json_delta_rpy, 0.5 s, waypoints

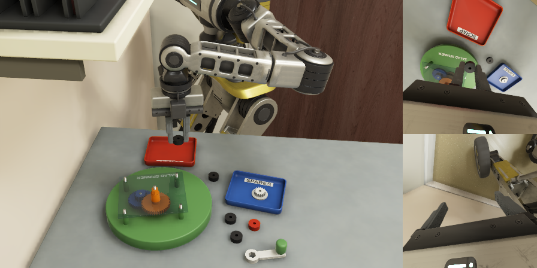R 42 -271 459, 0 0 -100, 0 100 0, 110. L 347 409 966, 0 0 -100, -94 33 0, 24. Base. Camera 660 1136 1532, -37 -73 -58, -89 45 0

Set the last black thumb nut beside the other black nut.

{"right": {"position": {"x": 0.2, "y": -0.2, "z": 0.0}}, "left": {"position": {"x": -81.6, "y": -8.6, "z": -16.7}, "rotation": {"roll": -0.1, "pitch": -0.1, "yaw": -54.7}, "grip": 0.00}}
